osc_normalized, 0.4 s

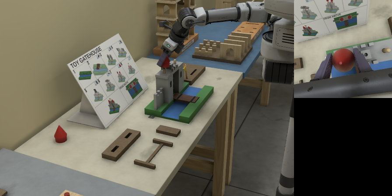R 760 -58 217, 48 9 -87, 20 -98 0, 48. Base. Camera -174 1211 839, 56 -69 -45, -79 -62 -4

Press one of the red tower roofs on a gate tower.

[-0.004, 0.006, -0.076, 0.000, 0.000, 0.000, 0.31, 0.000, 0.000, 0.000]
